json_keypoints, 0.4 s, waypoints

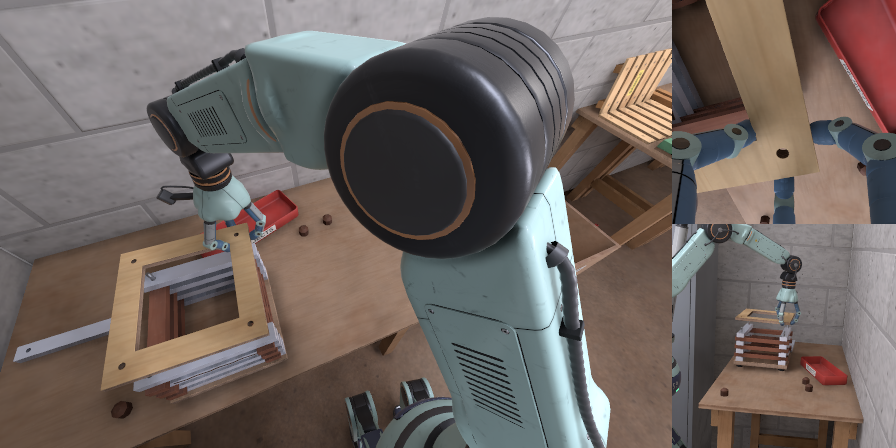R 405 323 220, -4 4 -100, 79 -61 -5, 44, tips 0 -30 145, 25 15 145, -26 15 145. Base. Head -13 53. Camera 47 194 681, 59 -13 -80, -22 -98 0
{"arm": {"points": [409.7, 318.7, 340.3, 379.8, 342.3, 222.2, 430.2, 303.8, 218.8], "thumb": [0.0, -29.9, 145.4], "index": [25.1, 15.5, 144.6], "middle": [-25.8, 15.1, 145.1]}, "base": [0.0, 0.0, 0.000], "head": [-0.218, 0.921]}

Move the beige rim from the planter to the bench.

{"arm": {"points": [412.7, 308.7, 342.0, 387.6, 328.5, 223.8, 426.4, 298.9, 220.7], "thumb": [0.0, 7.8, 123.3], "index": [-15.8, -12.5, 111.7], "middle": [15.8, -13.0, 111.1]}, "base": [-0.1, -0.1, 0.000]}
